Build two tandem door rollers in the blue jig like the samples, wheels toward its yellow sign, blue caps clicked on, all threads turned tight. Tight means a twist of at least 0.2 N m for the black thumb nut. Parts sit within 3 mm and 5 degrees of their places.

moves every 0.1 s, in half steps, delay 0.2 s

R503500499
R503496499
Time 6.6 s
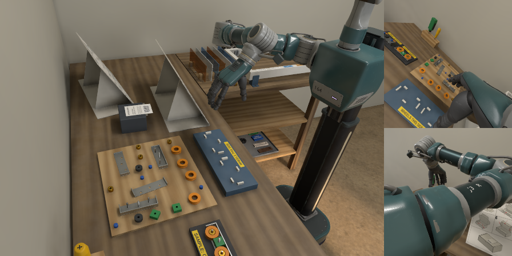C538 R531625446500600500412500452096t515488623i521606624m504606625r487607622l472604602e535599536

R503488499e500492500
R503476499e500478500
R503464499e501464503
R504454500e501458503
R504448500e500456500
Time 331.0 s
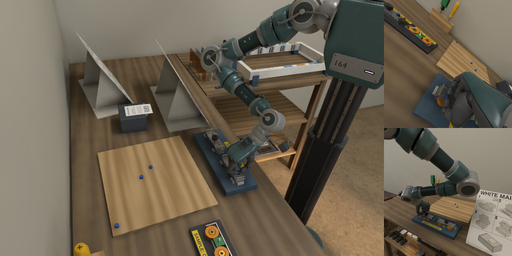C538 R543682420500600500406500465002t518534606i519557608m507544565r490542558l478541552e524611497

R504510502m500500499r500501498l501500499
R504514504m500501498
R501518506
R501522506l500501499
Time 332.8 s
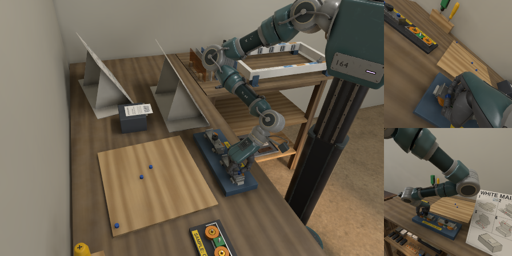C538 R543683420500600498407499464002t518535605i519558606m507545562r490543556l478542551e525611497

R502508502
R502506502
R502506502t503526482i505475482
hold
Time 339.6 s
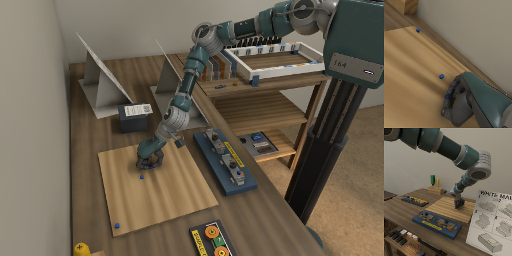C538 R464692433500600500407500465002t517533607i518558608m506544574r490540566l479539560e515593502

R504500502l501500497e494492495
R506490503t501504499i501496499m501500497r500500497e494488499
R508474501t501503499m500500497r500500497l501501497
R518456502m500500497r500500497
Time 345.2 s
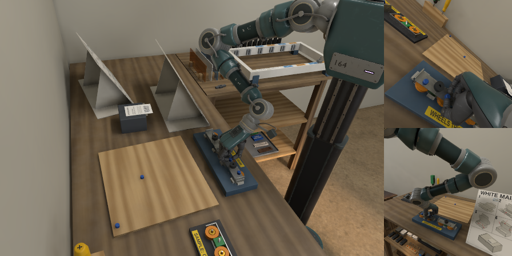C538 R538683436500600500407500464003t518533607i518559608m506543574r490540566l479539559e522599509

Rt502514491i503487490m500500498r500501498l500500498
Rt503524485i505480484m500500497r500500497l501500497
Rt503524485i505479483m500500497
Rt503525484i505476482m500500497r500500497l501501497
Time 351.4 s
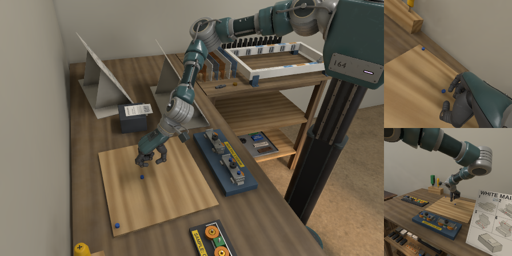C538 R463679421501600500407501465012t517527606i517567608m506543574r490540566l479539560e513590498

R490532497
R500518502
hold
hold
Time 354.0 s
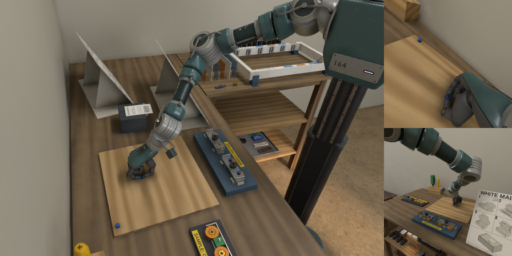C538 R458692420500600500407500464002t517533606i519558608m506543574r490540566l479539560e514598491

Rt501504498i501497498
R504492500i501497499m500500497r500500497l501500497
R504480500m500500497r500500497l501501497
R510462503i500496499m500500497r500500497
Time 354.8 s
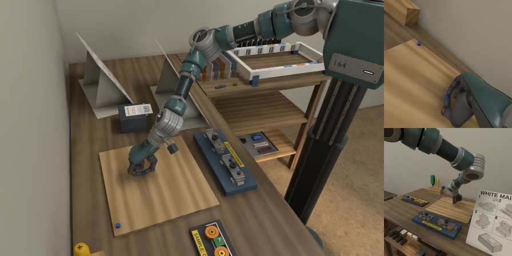C538 R462683422500600500407500465001t518534606i518557608m507543567r490540560l479539554e513592498

R604464554
R613476558
R617486561m500501499r499502499l500501499
R617494561
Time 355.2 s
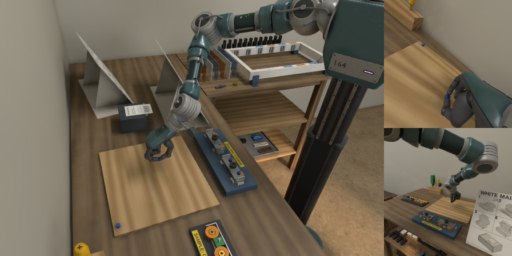C538 R478675431499600500406499465002t518534606i518557608m507544565r490541558l479540553e516581511

R617498561
R615500561
R615500561
R609500556
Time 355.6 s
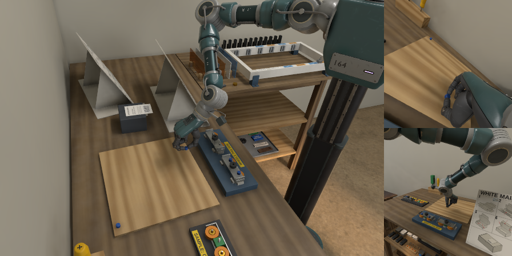C538 R502674443499600500407499464002t518534606i518557608m507545565r490542557l478541552e519574518

R600502553
R583510542
R563520532
R539524518
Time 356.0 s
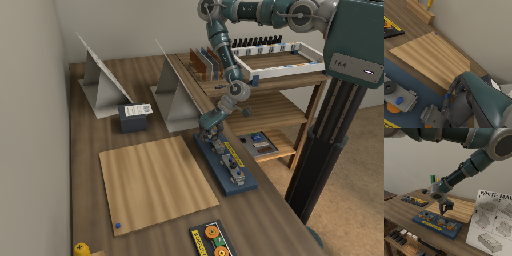C538 R523674455500600500407500464002t518534606i518557608m507545565r490542557l478541552e521572521

R517526510
R504518502
hold
Rt499502500i501495498
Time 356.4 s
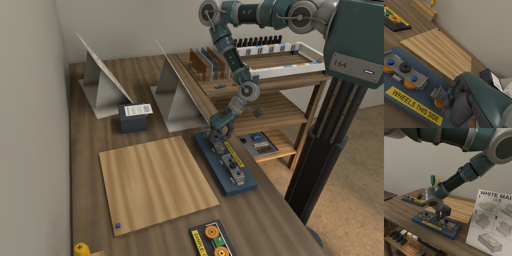C538 R530680458500600500407500464002t518534606i518557608m507545565r490542557l478541552e521577521

hold
hold
hold
R502500498
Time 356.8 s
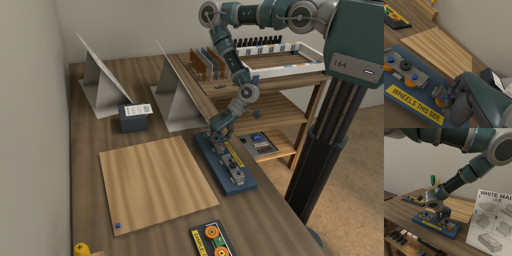C538 R530680458500600500407500464002t517534607i519557608m507545565r490542557l478541552e521577521

hold
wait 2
R500504500
R498510500
R500510500e497502494
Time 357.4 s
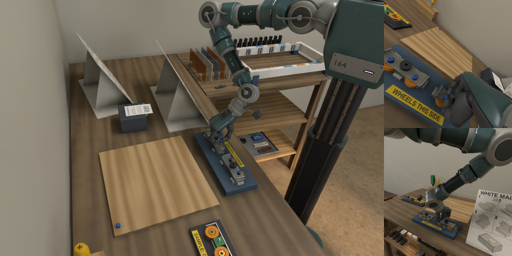C538 R529680458500600500407500464002t517533607i519557608m507545565r490542557l478541552e521577521

R502508498
R502508498
R502510500
hold
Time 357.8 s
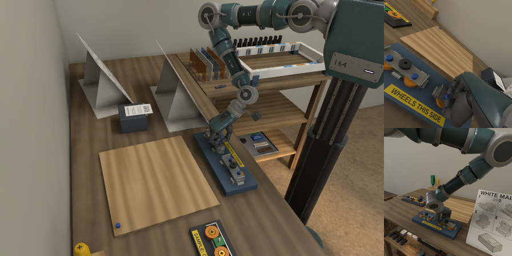C538 R529683458500600500407500464002t517533607i519557608m507545565r490542557l478541552e521578520

hold
R502500498
hold
hold
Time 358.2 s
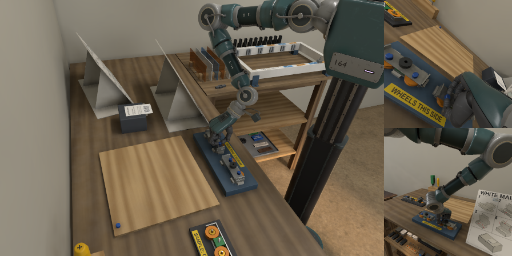C538 R529683458500600500407500464002t517533607i519557608m507545565r490542557l478541552e521579520

hold
Rt500502499i500498499
Rt500501500i500499500
Rt500499500i500501500
Rt500498500i500502500
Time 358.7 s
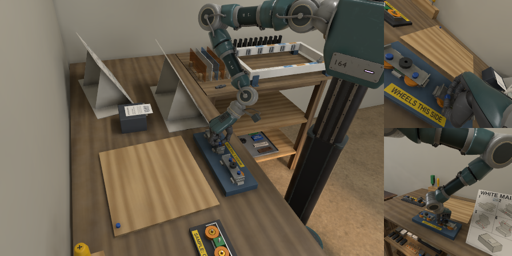C538 R529683458500600500407500464003t517533607i518557608m507545565r490542557l478541552e521579520

Rt500497500i500502499
Rt500497500i500503500
Rt500495500i499506500m500499504r500498502l500499502
Rt500498499m500499505r500499504l500500503
Rt500500499m500500506l500499503
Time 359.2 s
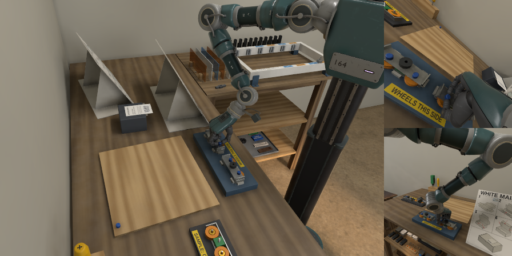C538 R529683458500600500407500464008t517530607i518560608m507545565r490542557l478541552e521579519

Rm500500505r500500502
Rt500501500m500500504r500500502l501498503
R504496498m500499503r500500502l501498503
Rr500500502
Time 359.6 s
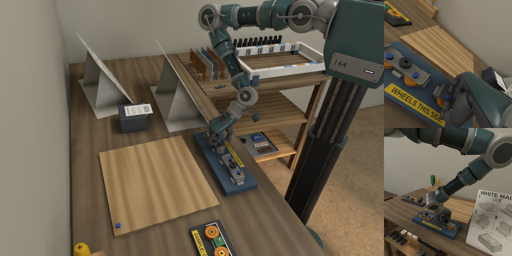C538 R529683458500600500407500464010t517529606i517565608m507544572r490541561l478540556e521579519

Rr500500502l500500502
Rr500500502
Rr500500502
Rl501500501
Rt500505500i500495500r500499501
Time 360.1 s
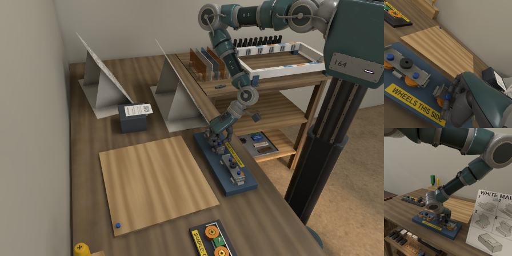C538 R529683458500600500407500464010t517529606i517565608m507543574r490541565l478539559e521579520

R502500500
Ri500495500
Ri501495500
Rt500497500i501495500
Ri501495500
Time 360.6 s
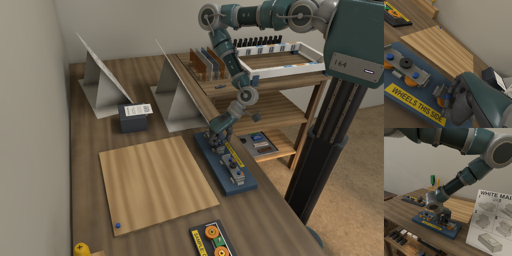C538 R530683458500600500407500464003t517533606i518560608m507543574r490540566l479539560e521579520

Rt501508496i501492495m500500499r500500499l500501499
Rt502519490i503484488m500500497r500500497l500500498
Rt503526484i505479482l501500497
Rm500500497r500500497l501500497
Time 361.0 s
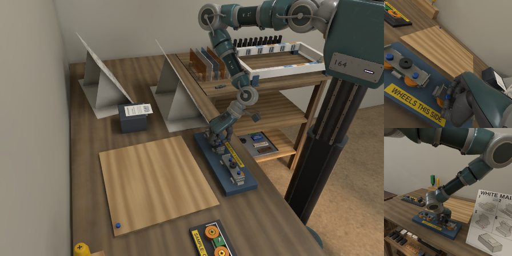C538 R529683458500600500407500464002t517533606i519556608m507543573r490540565l479539559e521579520

R504502500t503526483i505476481m500500497r500500497
R502506502m500500497l501500497
R502512502i506475480m500500497r500500497l500500498
R502516504
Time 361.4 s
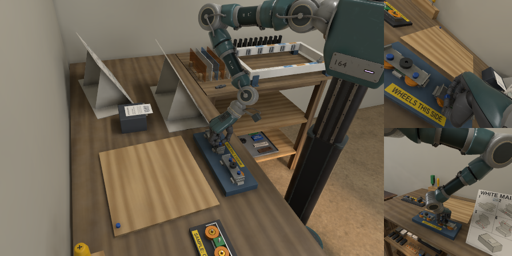C538 R530683458500600500407500464001t518535606i519557608m507543569r490540561l479539556e521579520

R502522504m500500497r500501497l500501498
R501526506
R503528506
R503526506t504525483i506476482m500501498r500501498l500501499
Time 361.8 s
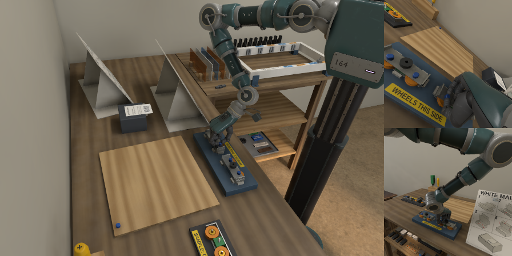C538 R529683458500600499407499464001t518535606i518557608m507543566r490540558l479540553e521579520

R501528506
hold
R501526506m500501499r499502499l500501499
hold
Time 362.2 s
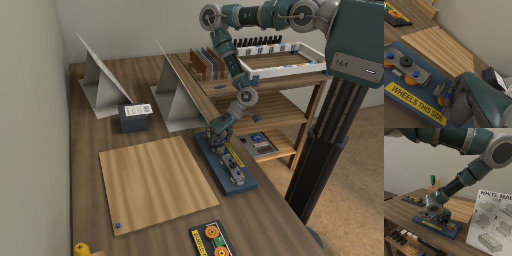C538 R530684459499600498407499464002t518535605i519558606m507545563r490542556l478541551e521579520

hold
R502518504
R502510502
R502506500
R502504498
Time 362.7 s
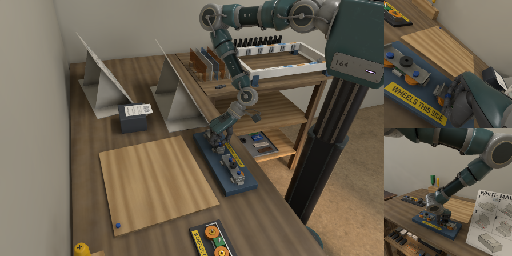C538 R530684459500600499407500464001t518535605i518558607m507545563r490543556l478542551e521579520

R502504498
hold
R502504500
hold
hold
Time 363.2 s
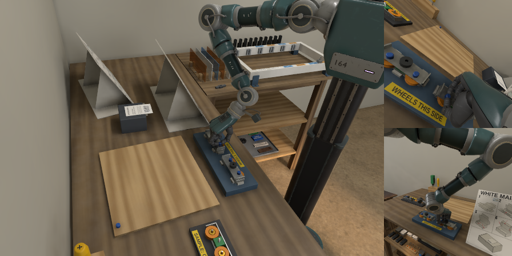C538 R529683459500600500407500464001t518535606i518557608m507545563r490543556l478542551e521579520

Rt503521486i505478485m500500499
Rt502517489i504482488r500501499l500501499
R502502498t501513493i503486492m500500498
R502500498t501509496i502490495
R502496498t501507497i502492496
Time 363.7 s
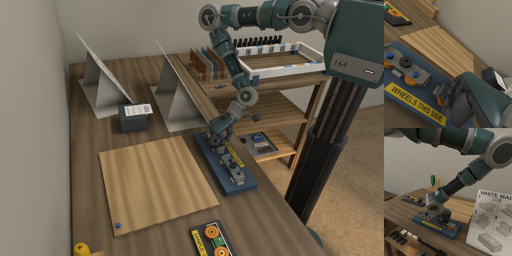C538 R529683459500600500407500464001t518535606i518557608m507545562r490543555l478543550e521579520

R502494498t500505497i501493497m500500501
R502494498t501504498i501494497l501499500
Rr500500501l501499501
Rt500503498i501495497m500500502r500499501
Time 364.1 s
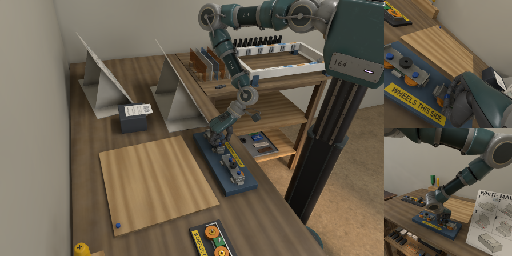C538 R529683458500600500407500464002t518534606i518557608m507545562r490544555l478542550e521579520

Ri501496497r500499502l501499502
Rt500502499i501496498m500499502
Rt500501499i500498499m500499500
Rt501500500i500500501m500500499r500501499l500501499
Rt500499500i500501500
Rt500498500i500502500
Rt500497500i500502499
Rt500496500i499503499
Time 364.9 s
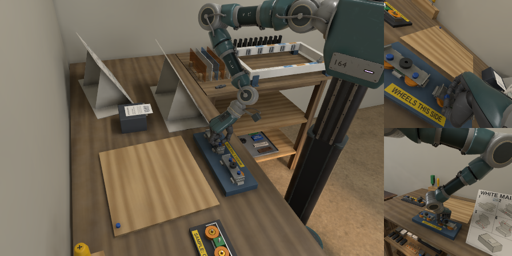C538 R529682458500600500407500464004t518533606i519558609m507545563r490543556l478542551e521578520

Rt500494500i499508499m500499504r500499502l500499501
Rt500497500i499507499m500499506r500497504l501497503
Rr500498507l501498506
Ri500501500m500500506r500500505l500499504
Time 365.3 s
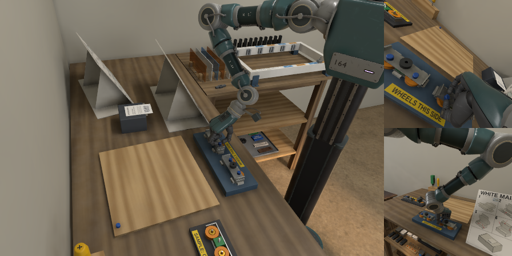C538 R529682458500600500407500464011t518528606i518564608m507544565r490543557l478542551e521578520

R502490500m500500506r500500504l500500503
R502476498l500500502
R493464489r500500502
R480458474r500500502l500500502
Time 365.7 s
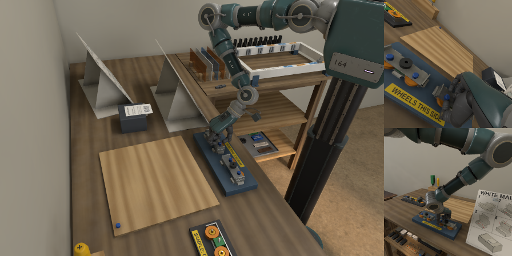C538 R529681458500600500407500464012t518528606i517566608m507544573r490541563l478540557e521577520

R460464452
R440476430r500499501
R425486417r500499501l501500501
R418490410
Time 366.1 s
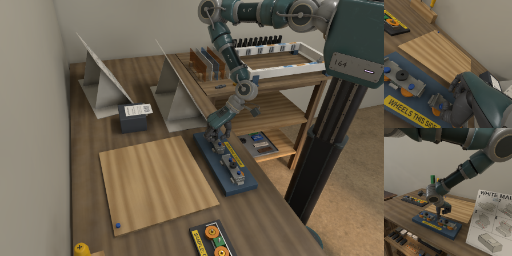C538 R522674450500600500407500464012t518528606i518566608m507544574r490541565l478540559e520574519

R418490406500498500500
R418488406e482536456
R416488406
R416488406
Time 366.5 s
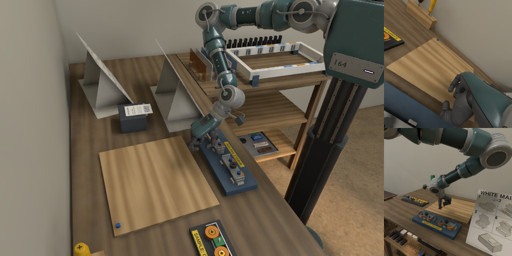C538 R507672433501600500407501464012t518528606i518566608m507544574r490540566l479539559e517582512

R418488408
R418486408
R418486408e483532424
R418488406500498502500e483526418
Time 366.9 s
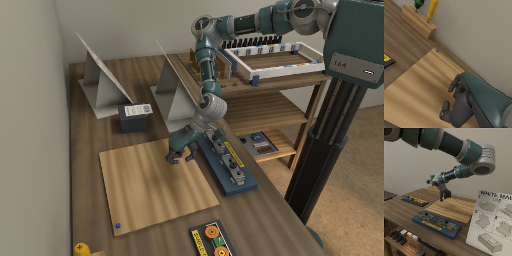C538 R489670414501600500407501464012t518528606i518566608m507544574r490540566l479539559e513590499

R420488410e485522416
R427490417e491520417
R438490430e495514425
R449492443498500502500
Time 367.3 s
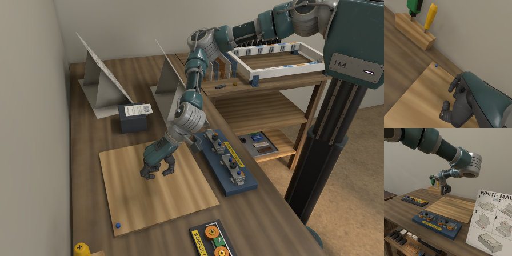C538 R471667395500600501407501463012t518528606i518566608m507544574r490540566l479539559e510595482

R464494459
R474494472
R487494485
R497496494
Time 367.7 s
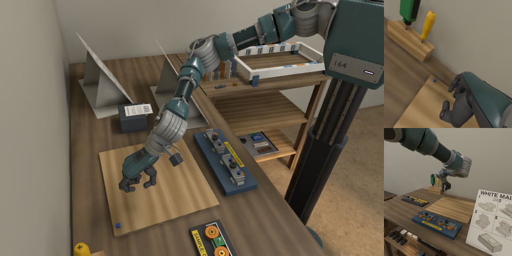C538 R461666384500600500407500463012t518528606i518566608m507544574r490540566l479539559e510597471

hold
hold
hold
hold
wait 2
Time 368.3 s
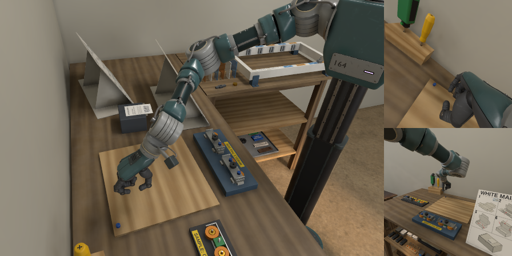C538 R460666383500600500407500463012t518528606i518566608m507544574r490540566l479539559e510597470

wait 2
R504498500
Re496506502
Re494512503
R504496502e493520505
Re493522505
Re493524505
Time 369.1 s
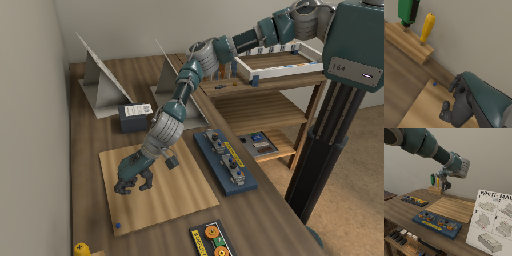C538 R460666383500600500407500463012t518528606i518566608m507544574r490540566l479539559e509599471

Re494526503
R502498500e494526503
Re494524501
Re496520502
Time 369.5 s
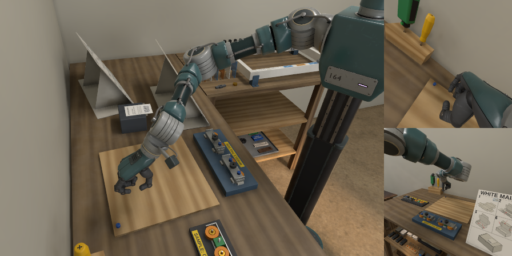C538 R460666383500600500407500463012t518528606i518566608m507544574r490540566l479539559e508604472

R504498500e498516500
R504500500e498512500
Re498508498
hold
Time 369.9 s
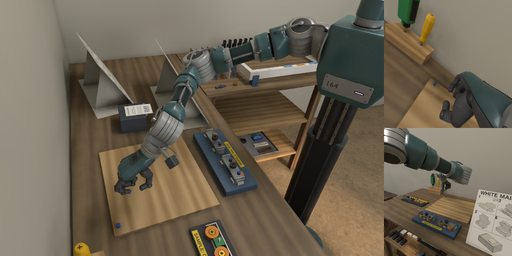C538 R460666383500600500407500463012t518528606i518566608m507544574r490540566l479539559e507607473

R502498500
hold
hold
R497508494500494500500
R489520487500486500500
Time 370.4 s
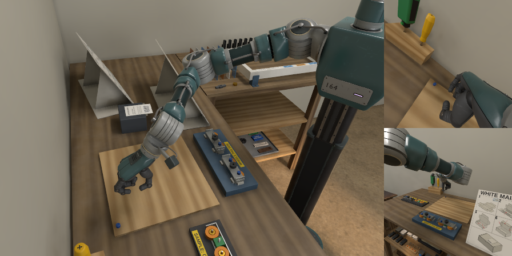C538 R460666383500600500407500463012t518528606i518566608m507544574r490540566l479539559e507608473

R480534478500472500500
R472544471500460500500
R469552465500448500500
R465554461500440500500e507508440
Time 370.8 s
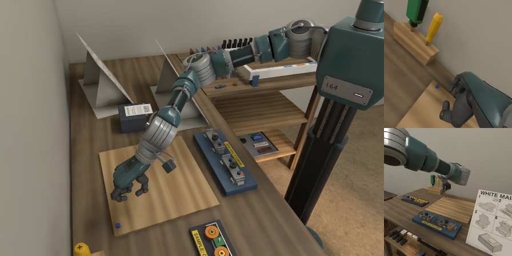C538 R456672379500600500415501447012t518528606i518566608m507544574r490540566l479539559e508610469

R467548465498442500500e508506428
R469538469498450502500
R480528480498464502500
R491516487498476502500
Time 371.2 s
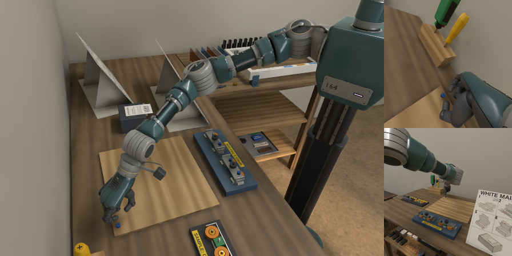C538 R448683372501600501442502419012t518528606i518566608m507544574r490540566l479539560e509611456

R500508496498488502500
hold
hold
hold
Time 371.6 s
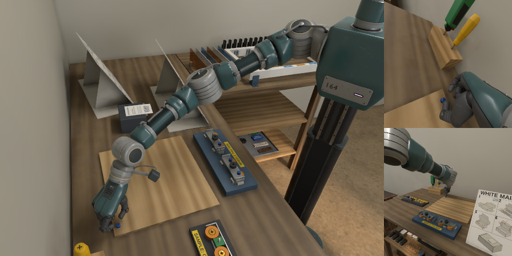C538 R447686370500600500451500413012t518528606i518566608m507544574r490540566l479539560e511613449

hold
hold
hold
R506494501
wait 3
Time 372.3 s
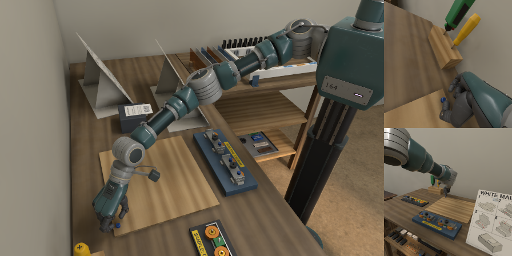C538 R447685370500600500451500413012t518528606i518566608m507544574r490540566l479539560e511613450

R504508504
R503520506
R503526506
R504522502
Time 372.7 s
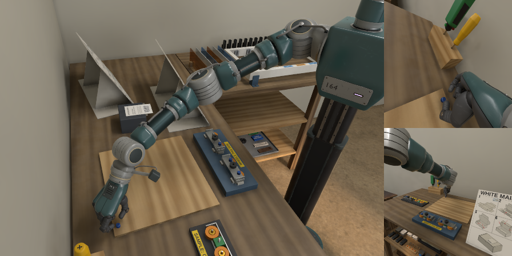C538 R447688371500600500451500413012t518528606i518566608m507544574r490540566l479539560e512614449

R504516500
R506510501
hold
hold
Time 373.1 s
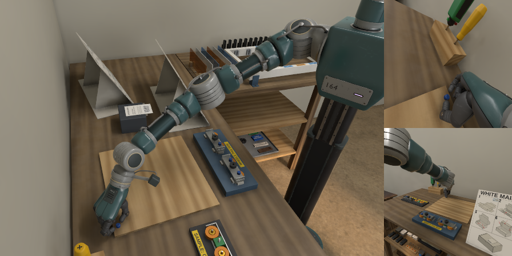C538 R447692371500600500451500413012t518528606i518566608m507544574r490540566l479539560e514615446

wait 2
Rt500503500i500497500
R504498502t500505500i501495500
R504498504
Ri501495500
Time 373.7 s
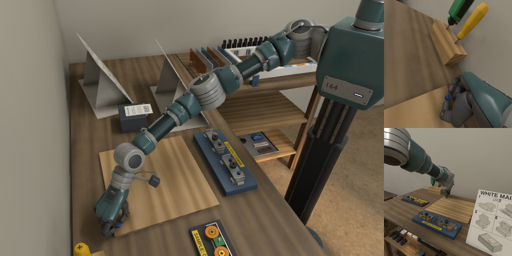C538 R447692371500600500451500413009t518530606i518564608m507544574r490540566l479539560e514615445

Ri500495500
Rt500501500i500495500
Rt499502500i500495500
Rt500500499i500499499
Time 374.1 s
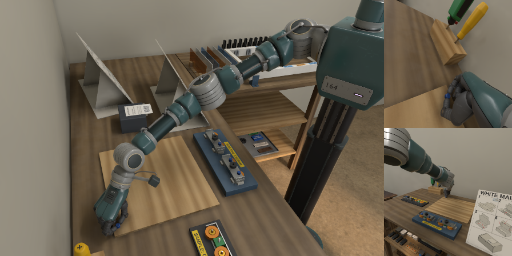C538 R446692371500600500451500413004t518533606i518559608m507544574r490540566l479539560e514616446

Rt500502498i500498498m500500497r500500497l500500498
hold
R506494501t500503499i500497499m500500497r500500497l500500497
R508484501t500501500i500498500m500500497r500500497
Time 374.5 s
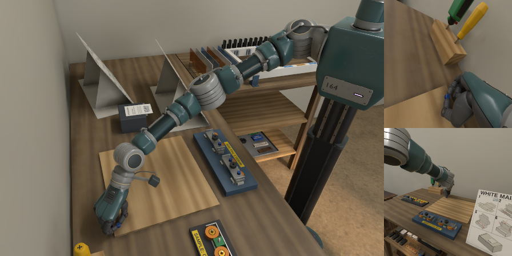C538 R446692371500600500451500413002t518534606i518558607m507544572r490540564l479540558e514616446

R508472505500502500500m500500497l500500498
R515456515500506500500r500501498l500501498
R524444528500510500500
R540442550500514500500
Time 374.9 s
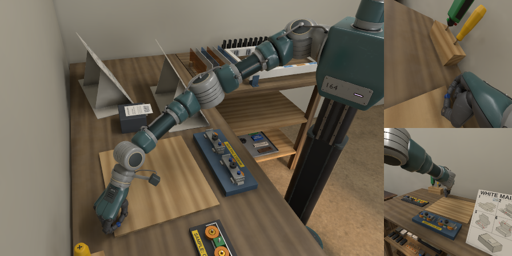C538 R447689372500600500450500413002t518534606i518558608m507544569r490540562l479540556e511614452

R554446565500516500500e477464616
R569458585500518500500t500503499i501496498r500501499
R578468595500518498500m500500499
R585480604500518498500i501495498m500500498r499501498l500500499
